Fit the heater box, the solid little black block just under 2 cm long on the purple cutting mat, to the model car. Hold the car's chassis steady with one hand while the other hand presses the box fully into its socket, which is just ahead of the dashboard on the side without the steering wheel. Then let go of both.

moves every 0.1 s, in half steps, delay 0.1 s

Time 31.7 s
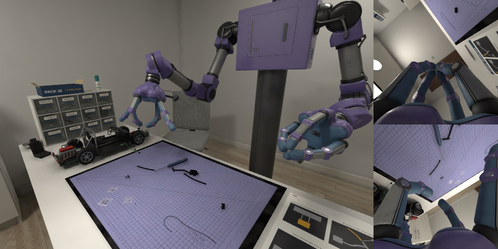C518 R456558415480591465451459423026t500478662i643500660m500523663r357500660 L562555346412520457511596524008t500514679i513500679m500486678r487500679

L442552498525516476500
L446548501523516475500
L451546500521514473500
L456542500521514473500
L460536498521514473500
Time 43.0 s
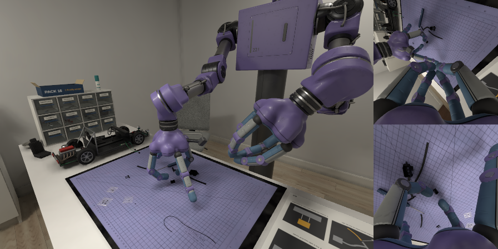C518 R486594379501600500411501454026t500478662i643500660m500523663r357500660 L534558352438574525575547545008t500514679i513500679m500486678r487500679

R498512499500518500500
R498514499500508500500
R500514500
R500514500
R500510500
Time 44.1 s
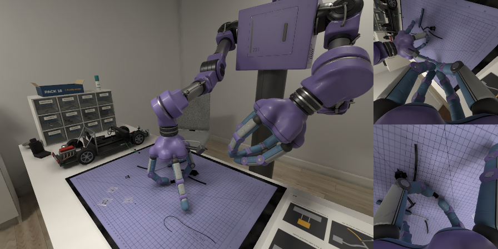C518 R486598379500600500406501467025t500478662i643500660m500522663r357500660 L534558352438574525575548545008t500514679i513500679m500486678r487500679

Rt500505500m500495500
Rt500505500m500495500r497500497
Rt500505500m500495500
Rt500505500m500495500
Rt500505500m500495499
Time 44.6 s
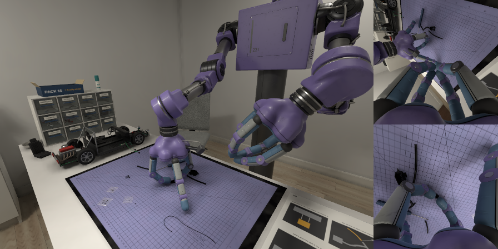C518 R486598379500600500406501467009t500486663i642500661m500515663r358500661 L534558352438574525575548545008t500514679i513500679m500486678r487500679

Rt500501499i503500497m500497498
R500502500t500501497i500500499m500496496r499500499
Ri498500501r501500501
Ri499500501r502500502
Ri501500500m500497498
hold
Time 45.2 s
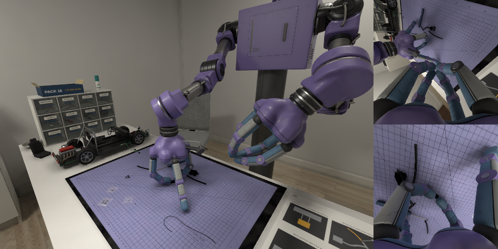C518 R486598379500600500406501467009t500486663i637500666m500514663r360500663 L534558352438574525575547545008t500514679i513500679m500486678r487500679

Rr501500501
Ri497500502
Ri495500503
hold
Ri496500503
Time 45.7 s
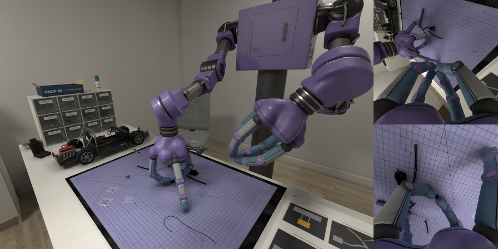C518 R486598379500600500406501467009t500486663i634500667m500514663r361500664 L534558352438574525575547545008t500514679i513500679m500486678r487500679

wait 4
R500498500
R500496500
R500492500499502502500
R500486503
R500482507500502500500
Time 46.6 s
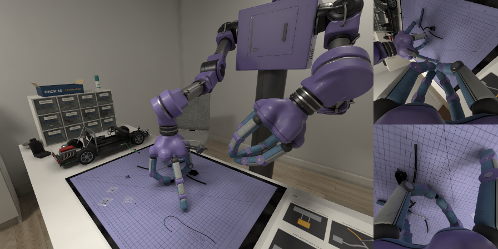C518 R486597379500600500405500468009t500486663i632500669m500514663r362500664 L534558352438574525575547545008t500514679i513500679m500486678r487500679

R496474509498504499500
R493470520497508498500
R491464530496510499500
R490466545496514499500
R488468558496520499500
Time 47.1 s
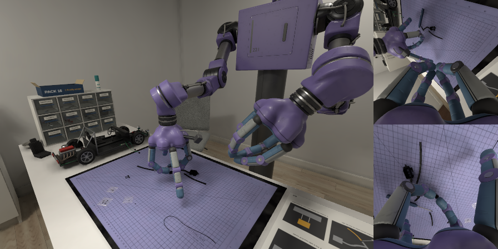C518 R484590383500600497404500473009t500486663i632500669m500514663r362500664 L534558352438574525575548545008t500514679i513500679m500486678r487500679

R489476571494526498500
R490482579494530498500
R494488584496534499500
R495492587496536499500
R495496590496536499500
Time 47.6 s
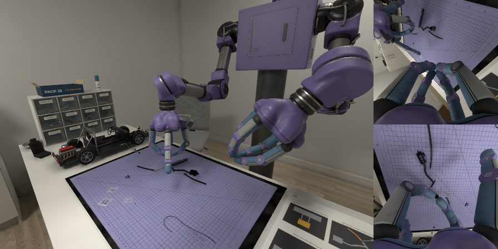C518 R482583402499600491400499497009t500486663i632500669m500514663r362500664 L534558352438574526575548545008t500514679i513500679m500486678r487500679

R492496590496536499500
R494496589496536499500
R495496587494536501500
R500500583494536501500
R503504578493534503500
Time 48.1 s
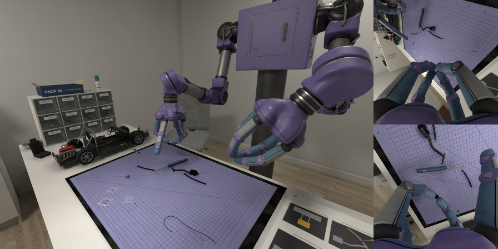C518 R481581425494599485405499531009t500486663i632500669m500514663r362500664 L534558352438574525575548545008t500514679i513500679m500486678r487500679

R509508570489532505500
R513512561487530505500
R514516549484526508500
R512518538482520512500
R511518525481514513500
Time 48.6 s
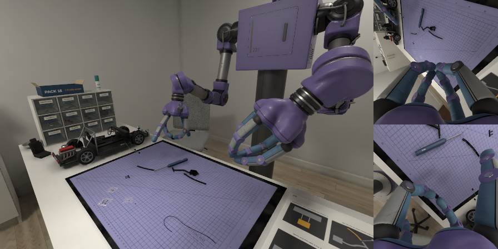C518 R483583443484596477418500557009t500486663i632500669m500514663r362500664 L534558352438574525575548545008t500514679i513500679m500486678r487500679

R508518516480508515500
R504518508478504517500
R503516507478500517500
R502516504477498518500
R503516502477500518500
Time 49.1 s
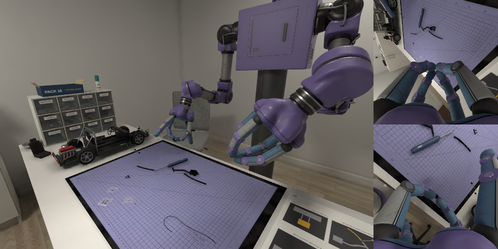C518 R484588446469587461422501563009t500486663i632500669m500514663r362500664 L534558352438574525575548545008t500514679i513500679m500486678r487500679

R503516502478500517500
R500516503480500518500
R500516503480500518500
R503516502478500517500
R502516504478500517500
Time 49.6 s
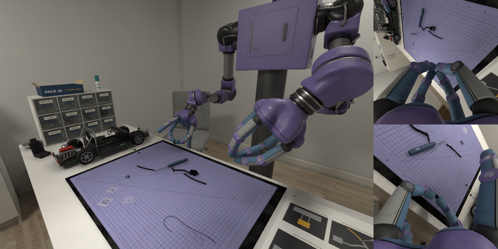C518 R484591446457572446422500563009t500486663i632500669m500514663r362500664 L534558352438574525575548545008t500514679i513500679m500486678r487500679

R502516504480500518500
R503516502482500514500
R503514502486500510500
R500514503491500506500
R500512503495500504500
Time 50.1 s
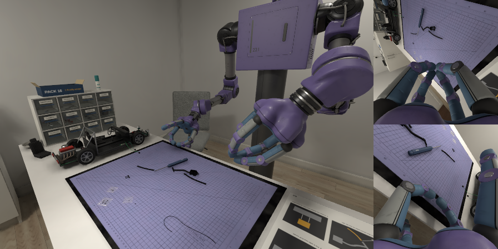C518 R485595447448556435422500563009t500486663i632500669m500514663r362500664 L534558352438574525575548545008t500514679i513500679m500486678r487500679

R502510501
R501508498
R501506498
R500504500
hold
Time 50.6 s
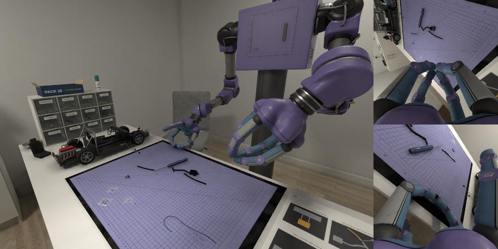C518 R485597447447553434422501563009t500486663i632500669m500514663r362500664 L534558352438574525575547545008t500514679i513500679m500486678r487500679

hold
hold
Rt500501500m500498499
Rt500501500m500499500
Rt500498500m500502500
Rt500495500m500505500
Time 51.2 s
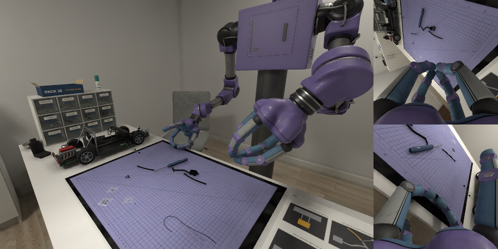C518 R485597447447553434422501563009t500486663i632500669m500514664r362500664 L534558352438574525575547545008t500514679i513500679m500486678r487500679

Rt500492500i504500497m500509500r498500498
Ri509500493m500507500r495500496
Rt500496500i511500492r495500495
Ri509500493r495500496
Ri506500495r495500496
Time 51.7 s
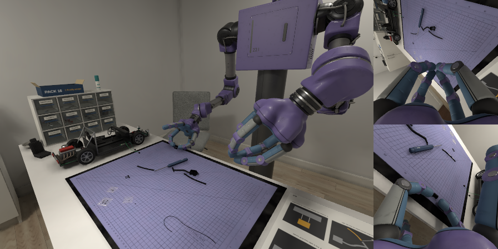C518 R485597447447553434422501563026t500478663i641500662m500523663r360500663 L534558352438574525575547545008t500514679i513500679m500486678r487500679

hold
Ri502500498r496500496
Rr496500497
Rr496500496
Rr497500497
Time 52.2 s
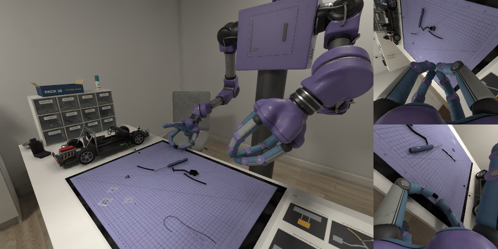C518 R485597447447553434422501563026t500477663i645500658m500523663r356500660 L534558352438574525575547545008t500514679i513500679m500486678r487500679

hold
hold
R500498500
R500496500
R500492500502498501500
R500488500503498500500
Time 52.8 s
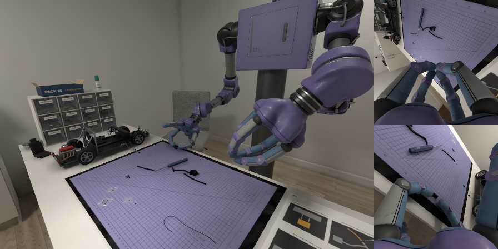C518 R485597447447553434422500562026t500477663i646500658m500523663r354500658 L534558352438574525575547545008t500514679i513500679m500486678r487500679

R500486497507498497500
R498484496511498495500
R498484496515498493500
R498486496518496488500
R498486496522496486500
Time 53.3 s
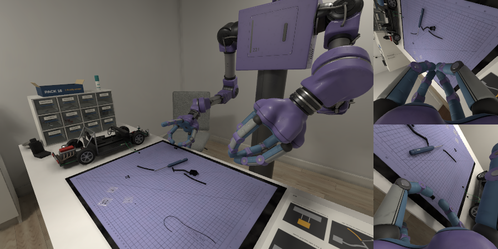C518 R485593447451561438421498561026t500477663i646500658m500523663r354500657 L534558352438574525575548545008t500514679i513500679m500486678r487500679

R497486498524494487500
R497488498525492489500
R497488498527488490500
R498490496529486491500
R498490496530482492500
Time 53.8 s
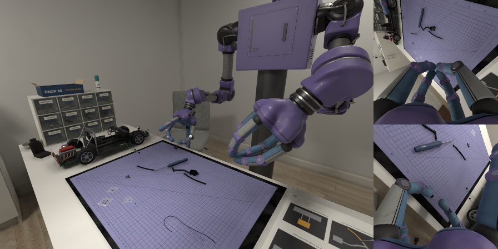C518 R484591446463579451416493553026t500477663i646500658m500523663r354500657 L534558352438574525576547545008t500514679i513500679m500486678r487500679

R497492498529478494500
R497492498529476494500
R497492498528476495500
R496494495527474497500
R498496496524470497500
